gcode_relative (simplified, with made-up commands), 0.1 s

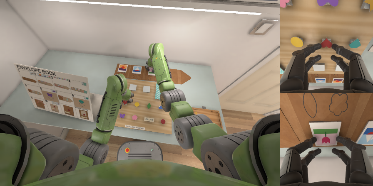R 709 -107 24, 34 -5 -94, 13 99 0, 51, tips 18 -33 146, 18 34 147, -18 23 144, -18 -23 145. L 425 95 38, 20 -2 -98, 14 99 1, 26, tips 19 21 146, 18 -21 147, -18 -22 146, -18 21 147. Base. Head 0 60. Camera 100 0 684, 50 0 -87, 0 -100 0

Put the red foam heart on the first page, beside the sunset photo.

T1 G91 G1 X-0.2 Y0.1 Z-1.1 A0.0 B0.0 C0.0 S35.6
T2 G91 G1 X-0.5 Y0.0 Z0.2 A0.0 B0.0 C0.0 S17.2
T2 M100 (thumb) 0.0 -1.4 0.0
T2 M100 (index) 0.0 1.1 0.0
T2 M100 (middle) 0.0 1.0 0.0
T2 M100 (ring) 0.0 -1.3 0.0
